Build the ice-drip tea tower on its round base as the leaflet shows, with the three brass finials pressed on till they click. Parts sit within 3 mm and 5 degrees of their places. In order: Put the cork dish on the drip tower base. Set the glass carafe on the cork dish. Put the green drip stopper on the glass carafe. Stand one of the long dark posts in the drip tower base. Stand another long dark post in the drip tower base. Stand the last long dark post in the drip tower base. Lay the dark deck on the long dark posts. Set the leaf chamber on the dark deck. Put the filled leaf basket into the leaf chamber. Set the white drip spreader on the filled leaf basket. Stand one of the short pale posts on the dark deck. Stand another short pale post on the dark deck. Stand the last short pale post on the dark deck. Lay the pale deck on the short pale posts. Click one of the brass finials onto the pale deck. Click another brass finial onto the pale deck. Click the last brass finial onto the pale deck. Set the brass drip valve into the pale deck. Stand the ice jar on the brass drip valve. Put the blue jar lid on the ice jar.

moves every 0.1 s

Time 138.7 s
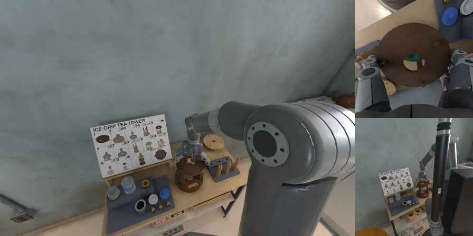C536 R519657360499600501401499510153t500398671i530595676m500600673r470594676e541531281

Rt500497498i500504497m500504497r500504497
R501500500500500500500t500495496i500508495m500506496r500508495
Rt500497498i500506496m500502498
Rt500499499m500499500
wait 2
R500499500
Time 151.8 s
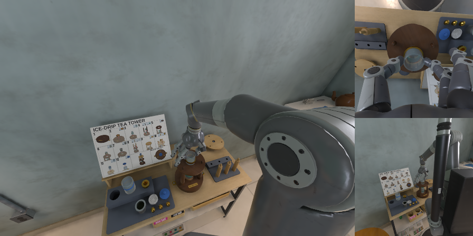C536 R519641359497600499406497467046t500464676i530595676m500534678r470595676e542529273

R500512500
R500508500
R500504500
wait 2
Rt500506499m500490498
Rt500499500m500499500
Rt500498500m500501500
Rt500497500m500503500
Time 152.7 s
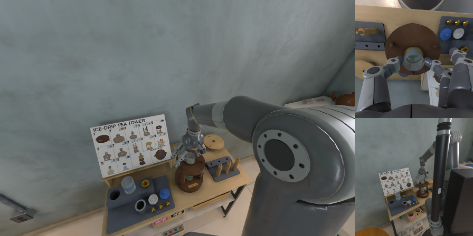C536 R519644360497600499406497467049t500462676i530595676m500535678r470595676e542530275

Rt500497500m500504500
Rt500492500i500508496m500508500r500508496
Rt500494500i500517491r500517491
Ri500517490m500504500r500517490
Ri500516489r500516489
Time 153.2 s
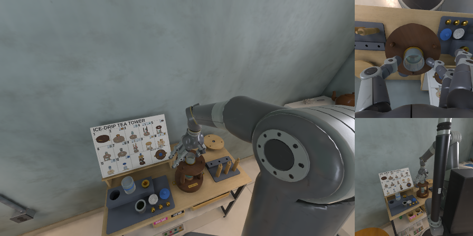C536 R519644360497600499406497467064t500456676i530609669m500543678r470609669e542530275

Ri500513490r500514490
R500499500i500511492
Rr500506495
R500494499i500503497r500502498
R500485499r500502498
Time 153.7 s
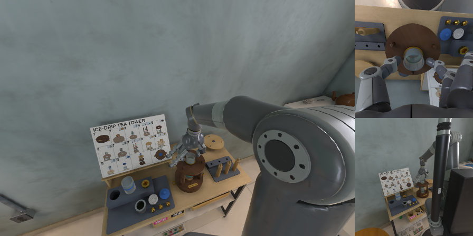C536 R519643359497600499406497467064t500455676i530623659m500543678r470622660e542530274

R495476496i500503497r500504496
R487467492i500503497
R476472484
R465489476r500504496
R459504473r500503497
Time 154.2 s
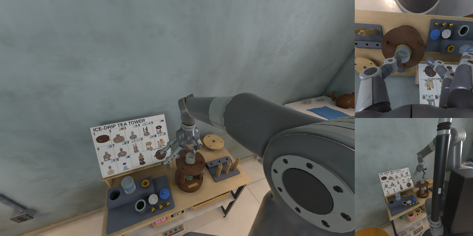C536 R508631353497600500406497467064t500455676i530621661m500543678r470622660e539528265

R458513472i500503497
R459517472
R459519472
R459519473i500503497
R459518473500500501500r500503497
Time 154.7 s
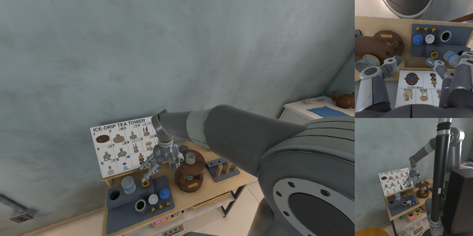C536 R485640337498600499405498467064t500455676i530619662m500543678r470621660e537528264

R460518473i500503497
R460518473i500507494
R460520473i500507494r500503497
R462524474i500507493
R466530477i500503497
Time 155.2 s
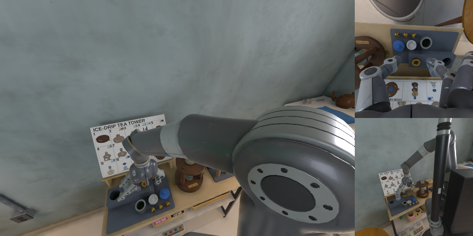C536 R463652322498600499405498468064t500455676i530624658m500543678r470619662e531530272

R471537481r500503497
R478542486
R486544491r500503497
R493538495r500507494
R498526498
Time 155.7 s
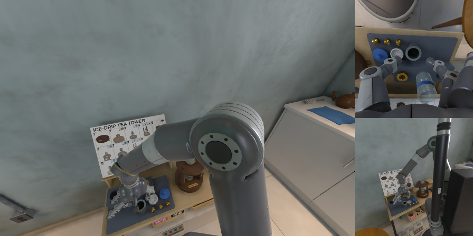C536 R452674315498600499405498468064t500455676i530625656m500543678r470618663e520537288

R500514500r500508493
R501506501r500503497
R501503500
hold
hold
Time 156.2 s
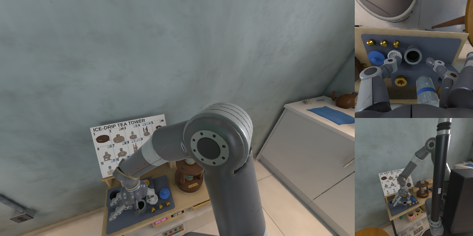C536 R452678315497600499406497467064t500455676i530625656m500543678r470625657e518538290

hold
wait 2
R500507501
R500514500
R500515500
R500512500
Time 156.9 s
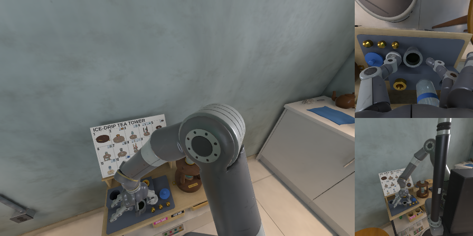C536 R452682315497600499406497467064t500455676i530625656m500543678r470625657e516540293

R501508500
R500504500
R500501500
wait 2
Rt500505500m500495500
hold
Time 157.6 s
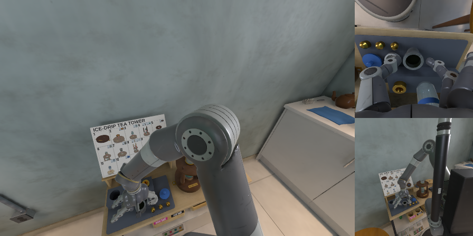C536 R452685315497600499406497467063t500456676i530625656m500542678r470625657e515541294

Rt500505500m500495500
Rt500505500m500495500
Rt500505500m500494500
Rt500505500m500494500
Rt500502500i500499501m500496499
